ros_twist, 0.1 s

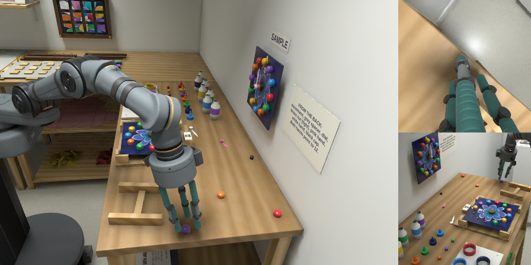R 635 -420 36, 21 -15 -97, -12 -99 12, 42. Camera 551 -884 591, 18 83 -52, 98 -17 6

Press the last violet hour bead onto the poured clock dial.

twist: {linear: {x: 0.000, y: 0.000, z: 0.000}, angular: {x: 0.00, y: 0.00, z: 0.00}}
gripper: {position: 0.042}
